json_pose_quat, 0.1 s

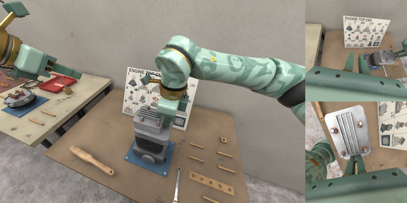R 424 -51 265, 2 0 -100, 94 -35 2, 8. L 492 236 405, 59 -40 -70, -57 -82 0, 15. Base. Head 0 41. Camera 181 0 568, 75 0 -66, 0 -100 0
{"right": {"position": [0.424, -0.051, 0.265], "rotation": [0.006, 0.820, 0.572, 0.010], "gripper": 0.008}, "left": {"position": [0.492, 0.236, 0.405], "rotation": [0.114, 0.882, -0.273, 0.367], "gripper": 0.015}, "base": [0.000, 0.000, 0.000], "head": [0.001, 0.722]}

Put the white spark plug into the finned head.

{"right": {"position": [0.424, -0.050, 0.265], "rotation": [0.006, 0.820, 0.572, 0.009], "gripper": 0.023}}
